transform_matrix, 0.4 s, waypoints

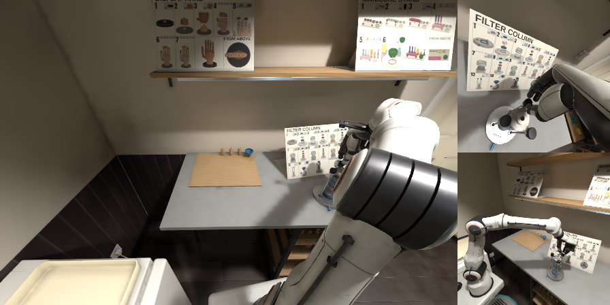R 490 -480 1128, -1 -2 -100, 81 -58 0, 16, tips 21 48 176, 33 85 178, 9 85 178, -14 57 94, -30 56 84. Base. Camera 27 140 1553, 81 -14 -57, -17 -99 0
matrix: 0.581 0.814 -0.007 0.490 0.814 -0.581 -0.017 -0.480 -0.017 0.004 -1.000 1.128; gripper: 0.016; thumb: 0.021 0.048 0.176; index: 0.033 0.085 0.178; middle: 0.009 0.085 0.178; ring: -0.014 0.057 0.094; little: -0.030 0.056 0.084
base: 0.000 0.000 0.000

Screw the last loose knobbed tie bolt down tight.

matrix: 0.113 0.994 0.002 0.489 0.994 -0.113 -0.008 -0.482 -0.008 0.003 -1.000 1.127; thumb: 0.021 0.047 0.176; middle: 0.009 0.086 0.178; little: -0.031 0.056 0.084
